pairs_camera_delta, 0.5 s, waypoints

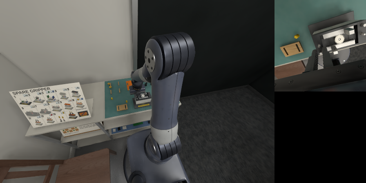R -2 43 736, -1 61 79, 98 -16 14, 15. Base. Head -13 52. Camera 732, 1 -62 -79

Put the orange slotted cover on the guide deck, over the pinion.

position x=-10 y=-40 z=-6 rotation rx=-0.2 ry=+0.0 rz=+0.0 grip=+38 | base forward=+0 left=+0 turn_left=+0.0
